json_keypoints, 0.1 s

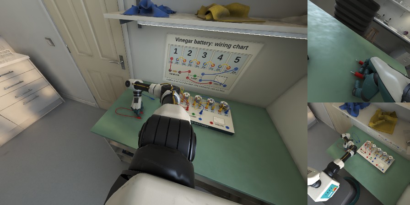R 238 -553 849, -17 -1 -99, -4 100 0, 12, tips 17 28 107, 17 66 108, 6 43 74, -10 41 66, -21 39 59. Base. Head -75 45. Camera 20 -85 1484, 17 -68 -71, -97 -26 2
{"arm": {"points": [258.1, -552.8, 967.4, 238.2, -569.4, 849.1, 236.9, -537.6, 849.2], "thumb": [17.5, 27.7, 106.6], "index": [17.4, 65.8, 107.7], "middle": [6.4, 43.3, 74.1], "ring": [-9.9, 40.7, 65.9], "little": [-21.5, 38.9, 59.5]}, "base": [0.0, 0.0, 0.000], "head": [-1.308, 0.785]}

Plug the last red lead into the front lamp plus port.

{"arm": {"points": [258.5, -553.1, 962.3, 238.6, -570.0, 844.1, 237.3, -538.1, 844.1], "thumb": [18.0, 27.0, 106.8], "index": [17.8, 65.8, 108.0], "middle": [6.3, 43.3, 74.0], "ring": [-9.9, 40.7, 65.7], "little": [-20.9, 38.8, 59.2]}}
